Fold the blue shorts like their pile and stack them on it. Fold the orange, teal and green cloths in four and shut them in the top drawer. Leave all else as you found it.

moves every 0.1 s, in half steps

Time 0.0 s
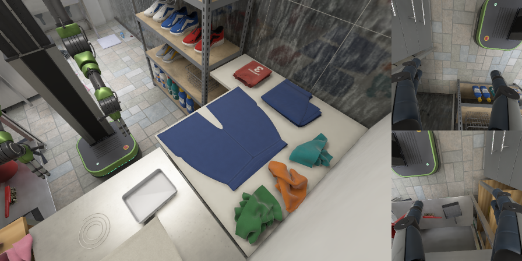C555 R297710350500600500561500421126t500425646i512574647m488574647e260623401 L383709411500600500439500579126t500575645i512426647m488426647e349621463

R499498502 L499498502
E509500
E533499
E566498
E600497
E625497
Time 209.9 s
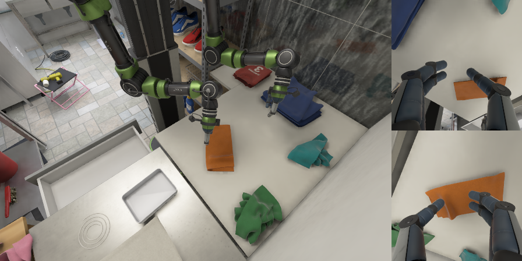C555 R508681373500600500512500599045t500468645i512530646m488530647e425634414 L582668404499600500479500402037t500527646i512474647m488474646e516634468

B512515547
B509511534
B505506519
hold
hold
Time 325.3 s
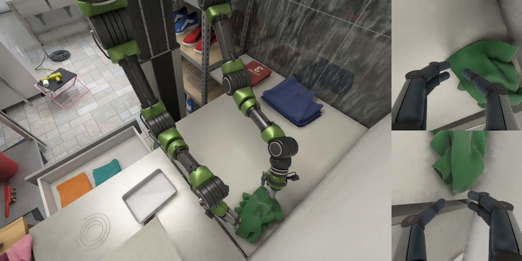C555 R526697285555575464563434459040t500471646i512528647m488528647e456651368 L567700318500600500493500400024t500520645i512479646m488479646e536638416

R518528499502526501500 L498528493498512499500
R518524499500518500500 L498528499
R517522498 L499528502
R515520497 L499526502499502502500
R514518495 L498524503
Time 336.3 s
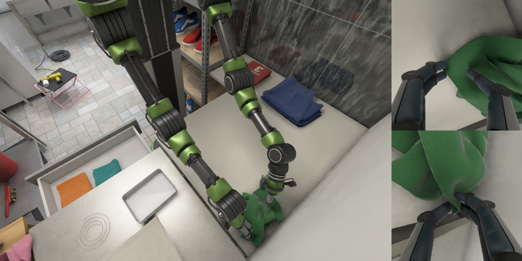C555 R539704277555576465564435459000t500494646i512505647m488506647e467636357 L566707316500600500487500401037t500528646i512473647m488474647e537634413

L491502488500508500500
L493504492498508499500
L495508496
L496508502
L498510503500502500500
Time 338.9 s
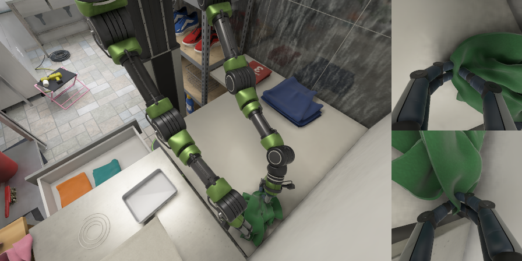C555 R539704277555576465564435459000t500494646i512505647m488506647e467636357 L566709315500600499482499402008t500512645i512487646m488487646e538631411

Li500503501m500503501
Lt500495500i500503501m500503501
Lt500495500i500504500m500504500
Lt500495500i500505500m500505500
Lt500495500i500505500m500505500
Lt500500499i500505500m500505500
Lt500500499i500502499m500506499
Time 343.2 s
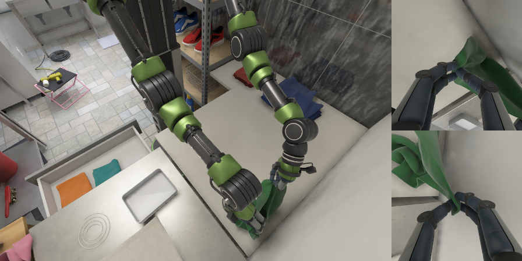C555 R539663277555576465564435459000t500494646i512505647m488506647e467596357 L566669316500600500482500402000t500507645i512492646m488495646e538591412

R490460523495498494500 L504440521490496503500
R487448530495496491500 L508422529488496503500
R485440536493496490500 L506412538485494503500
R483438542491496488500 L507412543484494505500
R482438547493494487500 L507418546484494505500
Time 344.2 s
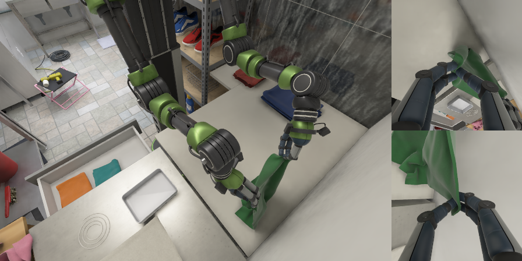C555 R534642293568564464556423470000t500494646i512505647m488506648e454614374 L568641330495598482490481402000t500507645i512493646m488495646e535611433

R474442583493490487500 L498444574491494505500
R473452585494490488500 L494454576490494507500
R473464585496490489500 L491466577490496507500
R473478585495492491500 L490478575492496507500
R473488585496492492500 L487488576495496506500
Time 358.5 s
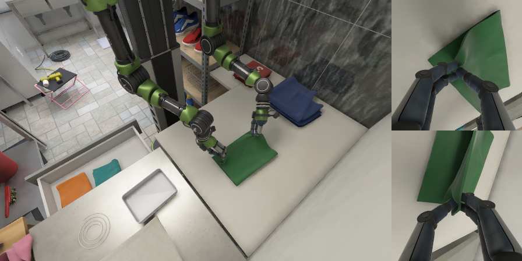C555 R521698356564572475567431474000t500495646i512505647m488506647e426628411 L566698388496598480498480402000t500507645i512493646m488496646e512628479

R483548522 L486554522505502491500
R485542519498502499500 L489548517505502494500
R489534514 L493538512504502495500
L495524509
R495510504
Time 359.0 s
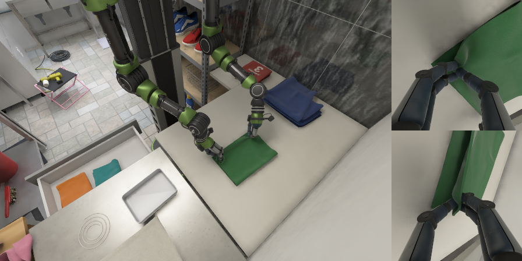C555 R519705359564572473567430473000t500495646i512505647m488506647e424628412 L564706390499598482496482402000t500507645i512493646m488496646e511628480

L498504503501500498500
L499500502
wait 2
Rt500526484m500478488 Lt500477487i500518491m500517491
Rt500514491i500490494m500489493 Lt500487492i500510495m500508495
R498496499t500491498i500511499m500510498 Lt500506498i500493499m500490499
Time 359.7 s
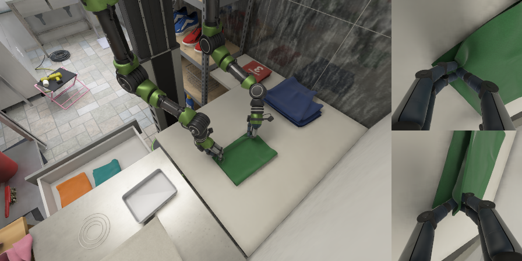C555 R519705359564572473567430473000t500494645i512505647m488506647e424628413 L564706390500599483496483402000t500507644i512493646m488496646e511628480

Rt500476500i500520500m500518499 Lt500520501i500481501m500480501
Rt500475501i500527500m500527500 Lt500523501i500478501m500477501
Rt500477501i500522500m500522501 Lt500519502m500480501
Rt500489500i500512500m500512501 Lt500508500i500492500m500490500
Rt500493500i500504500m500504500 Li500498500m500497500
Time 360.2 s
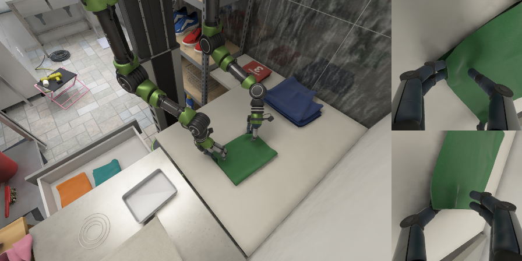C555 R519705359564572473567430473045t500470645i512532647m488532647e424628413 L564706390500599483496483402041t500530645i512472647m488472646e511628480

Rt500494500
Rt500493501 Lt500499500
Rt500493501
R499500502t500493501
R499498502t500492501
L499498502
R500498500t500492501 L499496502
R500498500
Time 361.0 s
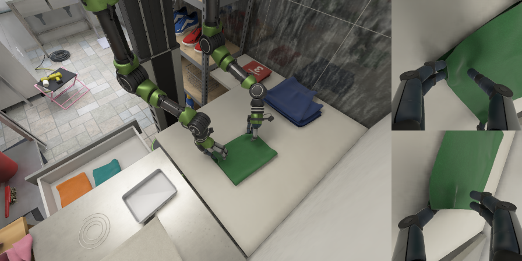C555 R519704358564572473567430473048t500467645i512532647m488532646e425628412 L564706390500599483496483402040t500529645i512472647m488472646e511628480

R500496500
R500496500
R500496500
hold
R499498502 L499496502
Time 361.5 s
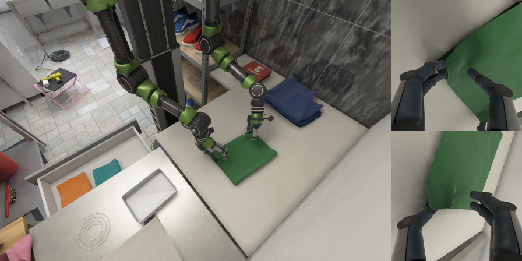C555 R520703358564572473567430473051t500464646i512532647m488532646e425628412 L564706390500599483496483402040t500529645i512472647m488472646e511628480

R491498505t500497500 L499494502
R481498508500502500500t500498500 L499490502
R466498514502502501500t500499500 L499486504
R457498517502504501500 L500480507
R455496519502504504500t500500501 L500476510
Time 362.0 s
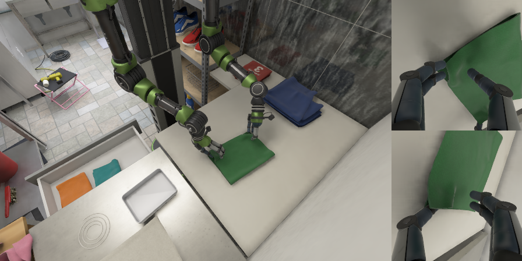C555 R515703360563572473567431472052t500464646i512532647m488532646e421628414 L564704391500599483496483402040t500529645i512472647m488472646e511628481

R458494518502504504500t500501500 L501472511
R468492516502506504500 L500470513
R479490511502510507500t500502500 L503468512500502500500
R488480509504520511500t500502500 L506464515500504500500
R497470508508530516500 L508462516502506501500
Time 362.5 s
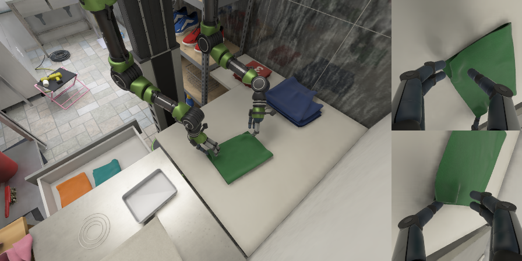C555 R510701362558576470568435465049t500466646i512532647m488532646e417628417 L565698393500598483494483402040t500529645i512472647m488472646e509628482

R501456506511536519500 L510458520503508500500
R502448507511540521500 L512454524503508500500
R504444508513542523500 L513452525503508500500
R504442508513542523500 L515450527502508501500
R505448506514542518500 L515450527502508501500
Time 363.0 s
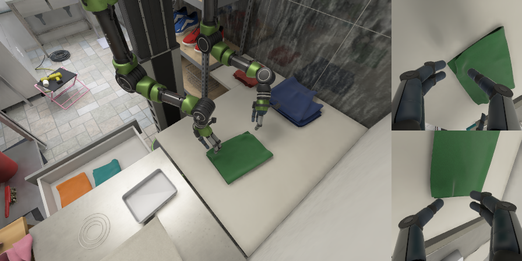C555 R510691363537586463563448442049t500466646i512532647m488532646e423628413 L567689398499599484489484402040t500529645i512472647m488472646e508628483

R508452503516542512500 L516450528502508501500
R513458503519542505500 L516448528503508500500
R520462500522542501500 L518446529501508498500
R527464498522542497500 L518444529
R534466496524544496500 L520444530500506500500
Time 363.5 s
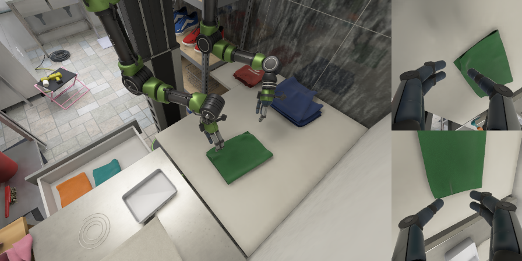C555 R513684364524591467545459420049t500466646i512532647m488532646e431628409 L571678403498599485484485402040t500529645i512472647m488472646e508628483

R539468495522544494500 L520444530500506500500
R543470493522544494500 L521444529501506498500
R545476494522542494500 L519448527501506498500
R545480494522542494500 L518452526501506498500
R542486495521544496500 L513458525500508500500
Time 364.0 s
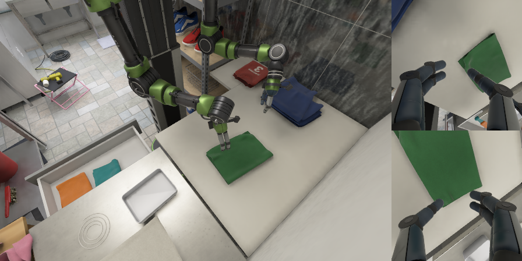C555 R522679362518595475518471406049t500466646i512532647m488532646e440626404 L575668408498599485480485403040t500529645i512472647m488472646e509628482

R541492496521544496500 L510460523500508500500
R538496496520546497500 L509466522500508500500
R540496498518546499500 L508468519500508497500
R540498498517546501500 L508470519500508497500
R540500498517546501500 L507472518500508497500
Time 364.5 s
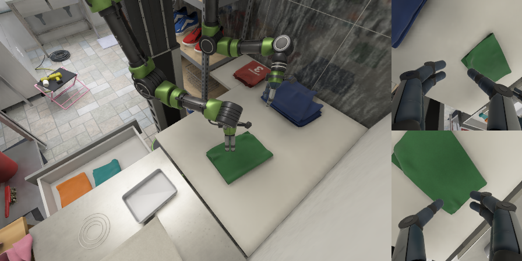C555 R530679362512598482487484402049t500466646i512532647m488532646e446624399 L577662412498599485475485404040t500529645i512472647m488472646e510628481

R540502498516546499500 L505476516500508500500
R540502498516544499500 L503480515500508500500
R534504498514538498500 L503484512
R527504498511530499500 L500486510501504498500
R516504499508520499500
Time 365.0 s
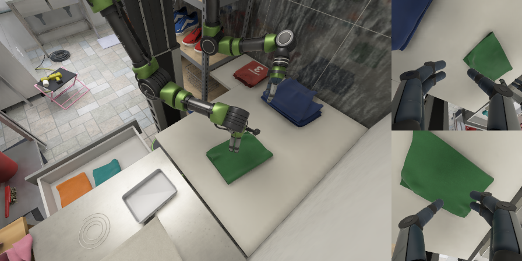C555 R537680361508599489461493408049t500466646i512532647m488532646e452622396 L579659415498599485471485406040t500529645i512472647m488472646e512628480

L499494504
L499498502500502500500
L499498502
hold
hold
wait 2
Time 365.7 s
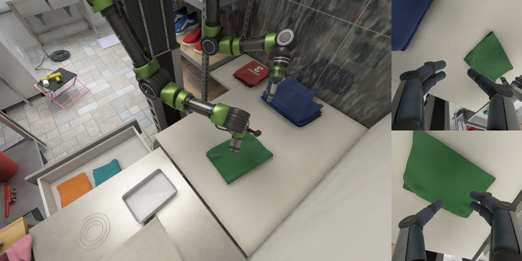C555 R538680361508599490459494409049t500466646i512532647m488532646e452621396 L579658415498599485470485406040t500529645i512472647m488472646e512628480

R497498500
R498498499
hold
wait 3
R500506503500506500500i500501500m500501500
R503514502502514501500
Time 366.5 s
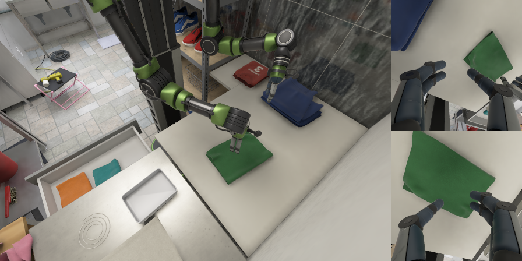C555 R538680361507599490457494410049t500466646i512533647m488532646e453621395 L579658415498599485470485406040t500529645i512472647m488472646e512628480

R509528505504524501500
R515538504506532502500
R518548506509538502500
R518552506509540502500
R518556506509542502500
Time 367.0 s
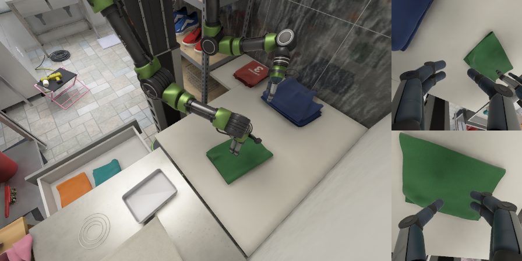C555 R542689362504600494438498421050t500466646i512533647m488533646e454621395 L579658415498599485470485406040t500529645i512472647m488472646e512628480

R519558505509542502500
R519564505509542502500
R518568506506540502500
R514566505506536502500
R512560504504530501500
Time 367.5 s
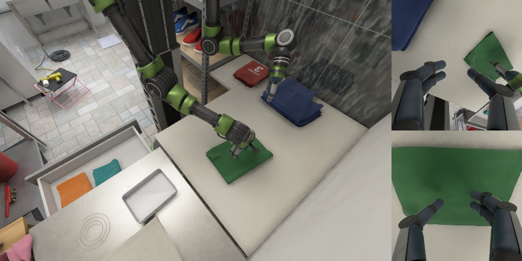C555 R546701363501600499419500441050t500466646i512533647m488533646e458619394 L579658415498599485470485406040t500529645i512472647m488472646e512628480

R505552504503520500500
R502542501500512500500
R499530502
R497520500500502500500
hold
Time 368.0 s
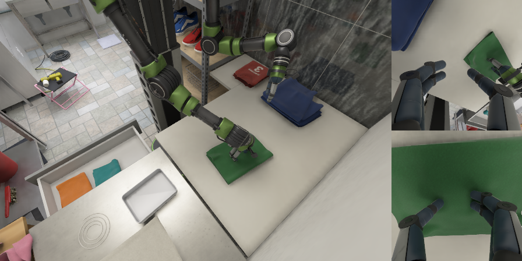C555 R546708363500600499415500447050t500467646i512533646m488533646e462617392 L579658415498599485470485406040t500529645i512472647m488472646e512628480

Rt500499500
hold
hold
Rt500504500i500496501m500496501
Rt500505500i500495500m500495500
R496506502t500505500
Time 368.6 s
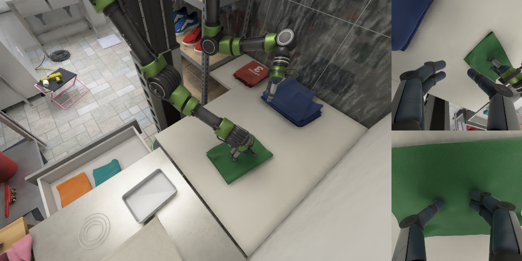C555 R546708363500600499415500447045t500469646i512531647m488531647e462617392 L579658415498599485470485406040t500529645i512472647m488472646e512628480

Rt500505500i500495500m500495500
Rt500505500i500495500m500495500
R496506502t500505500
Rt500505500i500495500m500495500
Rt500505500i500495500m500495500
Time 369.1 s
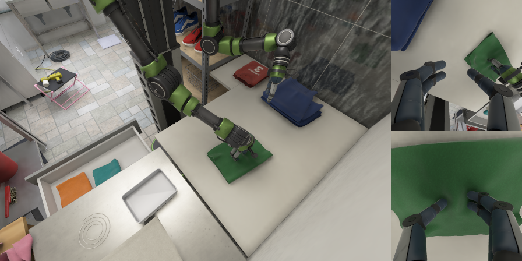C555 R547709363500600499415500447036t500474646i512527646m488527646e462617392 L579658415498599485470485406040t500529645i512472647m488472646e512628480

Rt500506500
Rt500506500i500495500m500495500
Rt500506500i500495500m500495500
Rt500506500
Rt500506500i500495500m500495500
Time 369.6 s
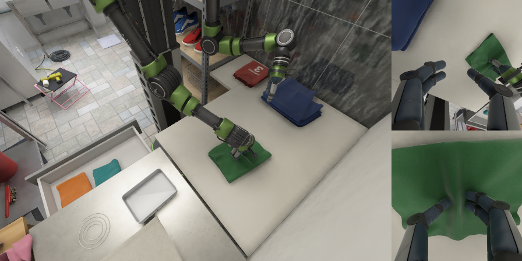C555 R547708363500600499415500447025t500480646i512523647m488522646e463616392 L579658415498599485470485406040t500529645i512472647m488472646e512628480

Rt500506500i500495500m500495500
Rt500506500i500495500
Rt500506500i500495500m500495500
Rt500504500i500495500m500495500
Rt500501499i500494500m500495500
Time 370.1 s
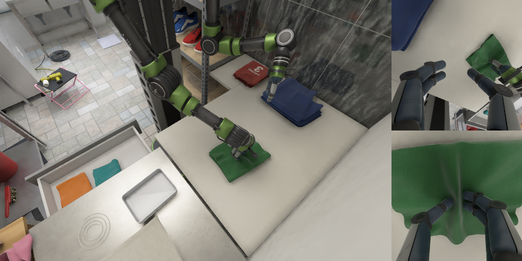C555 R547708363501600499415500447016t500485646i512519647m488518647e463616392 L579658415498599485470485406040t500529645i512472647m488472646e512628480

Ri500494500m500494500
Ri500494500m500494500
Ri500494500m500494500
Ri500494500m500494500
Rt500501500i500493500m500494500
Ri500493499m500493499
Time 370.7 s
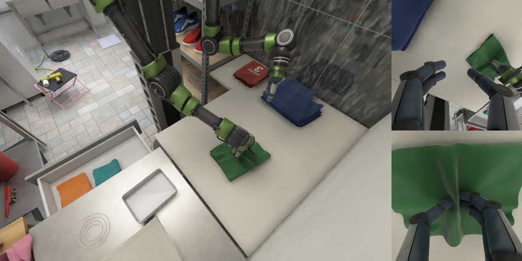C555 R546708363500600499415500447012t500484646i512513647m488512647e462616392 L579658415498599485470485406040t500529645i512472647m488472646e512628480

Ri500493499m500493499
Rt500501500i500499499m500493499
hold
Rt500505498i500495498m500496498
Rt500514494i500488496m500489495
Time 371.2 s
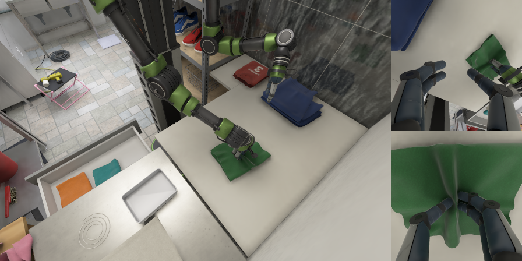C555 R546708363500600499415500447008t500484646i512510646m488508647e462617392 L579658415498599485470485406040t500529645i512472647m488472646e512628480

Rt500523489i500481492m500483491
Rt500525487i500480491m500481490
Rt500523488
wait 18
R495494504
R495480504
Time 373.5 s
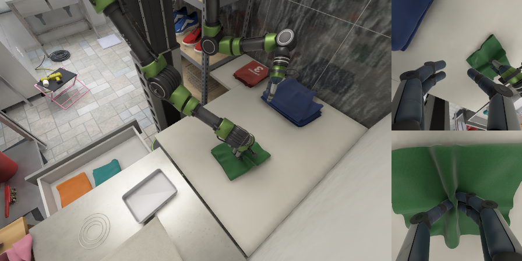C555 R546708363500600499415500447002t500487644i512506646m488506646e462617392 L579658415498599485470485406040t500529645i512472647m488472646e512628480

R495462504
R496444502
R496432502
R496426502
R497426500
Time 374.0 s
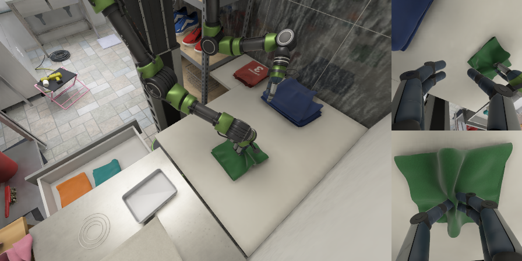C555 R546697363500600500415500447002t500487644i512506646m488506646e458619394 L579658415498599485470485406040t500529645i512472647m488472646e512628480

R497428500
R497426500
R494426501
R492426501
R490426503500498500500
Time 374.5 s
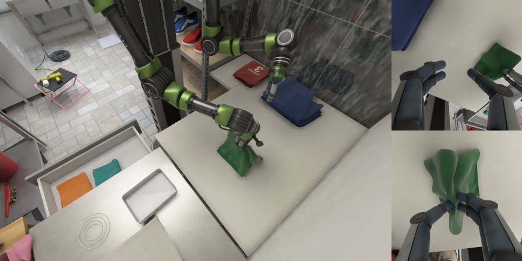C555 R546683363500600499415500447002t500487644i512506646m488506646e455621396 L579658415498599485470485406040t500529645i512472647m488472646e512628480

R486428505
R482430504
R475436503
R468440503500498500500
R456446501
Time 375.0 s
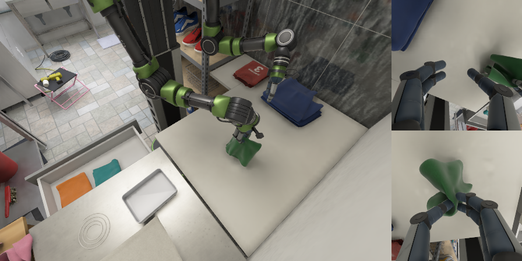C555 R542670364501600499416500446002t500487644i512506646m488506646e452622397 L579658415498599485470485406040t500529645i512472647m488472646e512628480

R447450500
R446460499502498501500
R454468497
R470480500
hold
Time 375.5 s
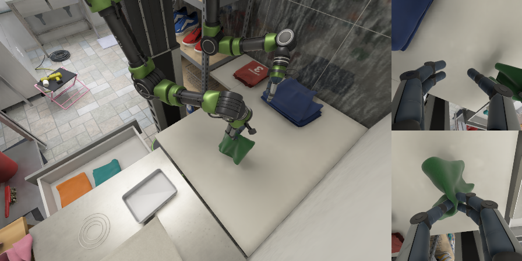C555 R533664364500600500417500445002t500487644i512506646m488506646e446624399 L579658415498599485470485406040t500529645i512472647m488472646e512628480

hold
hold
R497498500
hold
hold
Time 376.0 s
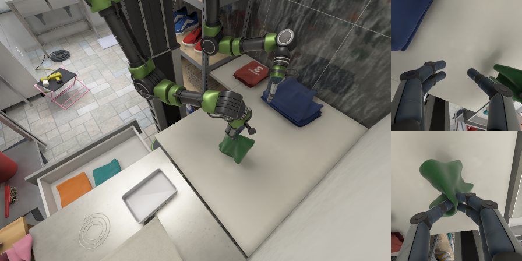C555 R533663364500600500417500445002t500487644i512506646m488506646e446624399 L579658415498599485470485406040t500529645i512472647m488472646e512628480

hold
hold
hold
hold
hold
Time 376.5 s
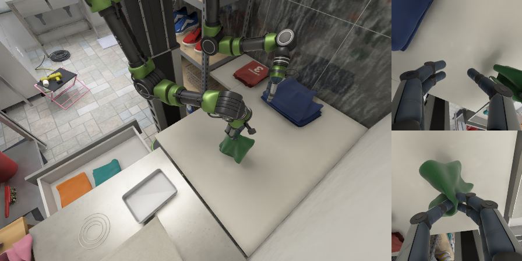C555 R533663363500600500417500445002t500487644i512506646m488506646e446624399 L579658415498599485470485406040t500529645i512472647m488472646e512628480

hold
hold
hold
hold
hold
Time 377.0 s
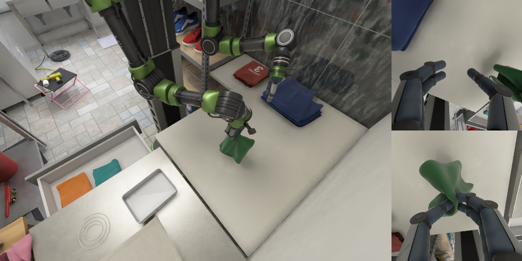C555 R533663363500600500417500445002t500487644i512506646m488506646e446624399 L579658415498599485470485406040t500529645i512472647m488472646e512628480

hold
hold
hold
hold
hold
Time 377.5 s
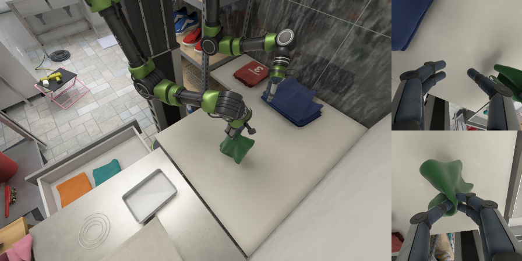C555 R533663363500600500417500445002t500487644i512506646m488506646e446624399 L579658415498599485470485406040t500529645i512472647m488472646e512628480

hold
hold
hold
hold
hold
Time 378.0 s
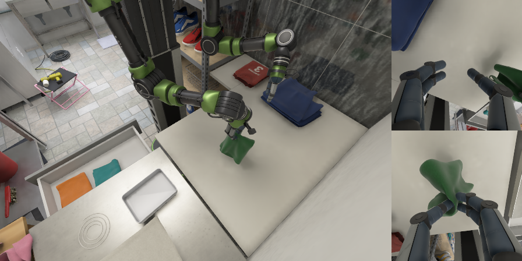C555 R533663363500600500417500445002t500487644i512506646m488506646e446624399 L579658415498599485470485406040t500529645i512472647m488472646e512628480

hold
hold
hold
hold
R497498500502500494500
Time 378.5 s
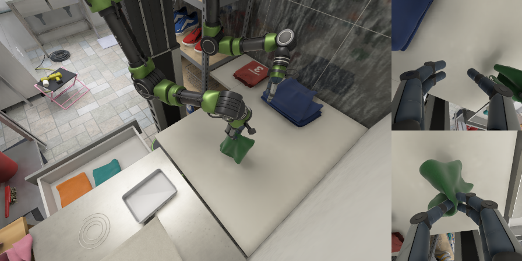C555 R533663363500600500417500445002t500487644i512506646m488506646e446624399 L579658415498599485470485406040t500529645i512472647m488472646e512628480

R498498499507498488500
R498498496513498480500
R498500493518498473500
R496500492522498469500
R499500492523500467500
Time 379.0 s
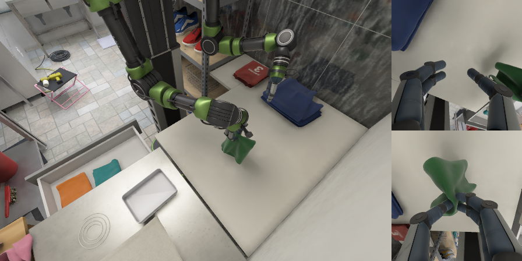C555 R534663363515598510419518445002t500487644i512506646m488505645e443625399 L579658415498599485470485406040t500529645i512472647m488472646e512628480

R499498492524500466500
R499500492524500466500
R499500492524498466500
R498500493522498464500
R500500493522498464500
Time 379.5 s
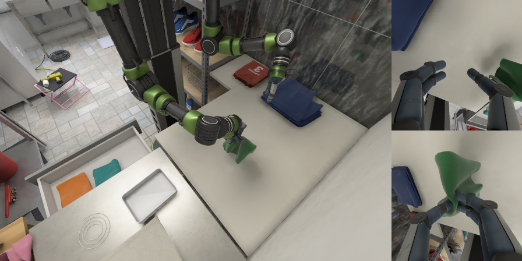C555 R534663361537589526427545449001t500487644i512506645m488505645e439625398 L579658415498599485470485406040t500529645i512472647m488472646e512628480

R500500493522498464500
R500502493524498466500
R499502492524498466500m500484492
R500502493524498466500
R500500493524500466500
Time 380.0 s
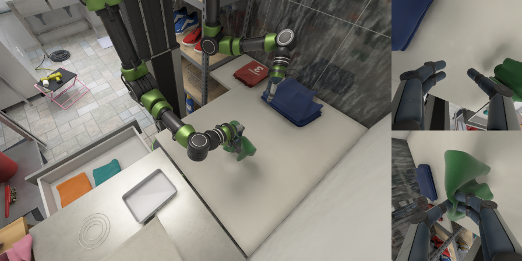C555 R535664360555573540441568457001t500487644i512505645m488505645e438625396 L579658415498599485470485406040t500529645i512472647m488472646e512628480

R499500494520500470500
R498500496515500477500i500484492
R498500499509500485500
hold
hold
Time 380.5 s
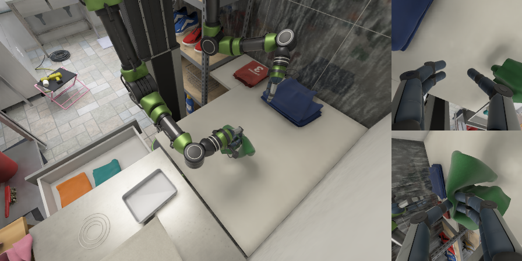C555 R536664359564562546450579464001t500487644i512505645m488505644e438625394 L579658415498599485470485406040t500529645i512472647m488472646e512628480

hold
hold
hold
hold
hold
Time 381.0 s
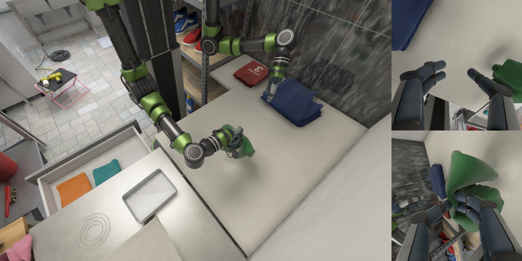C555 R536664359564562546450579464001t500487644i512505645m488505644e438625394 L579658415498599485470485406040t500529645i512472647m488472646e512628480

hold
hold
hold
hold
hold
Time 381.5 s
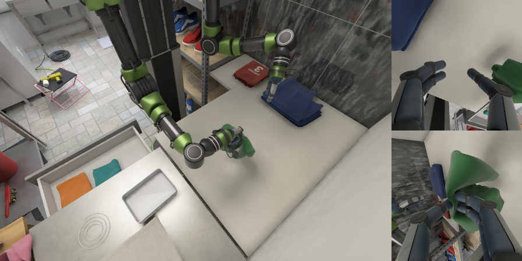C555 R536664359564562546450579464001t500487644i512505645m488505644e438625394 L579658415498599485470485406040t500529645i512472647m488472646e512628480

hold
hold
hold
hold
hold
